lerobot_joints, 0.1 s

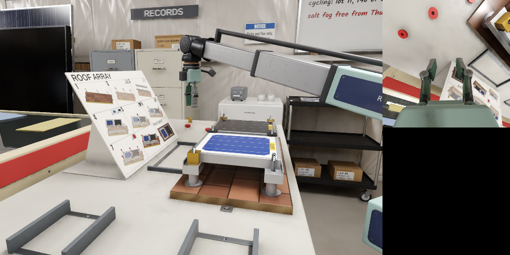R joints -17 103 203 203 0 -103 -72, 854 251 1016, -1 0 -100, -100 1 1, 44. Torso joints 557. Base. Camera -122 709 1157, 88 -41 -22, -42 -91 0
{"j1.pos": -17.2, "j2.pos": 103.1, "j3.pos": 203.0, "j4.pos": 203.0, "j5.pos": 0.3, "j6.pos": -103.4, "j7.pos": -72.4, "grip.pos": 46, "t1.pos": 557.4, "forward.pos": 0.0, "left.pos": 0.0, "turn_left.pos": 0.0}

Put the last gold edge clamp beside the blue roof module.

{"j1.pos": -14.2, "j2.pos": 102.4, "j3.pos": 228.2, "j4.pos": 228.2, "j5.pos": 0.2, "j6.pos": -102.2, "j7.pos": -68.9, "grip.pos": 46, "t1.pos": 557.4, "forward.pos": 0.0, "left.pos": -0.1, "turn_left.pos": 0.0}
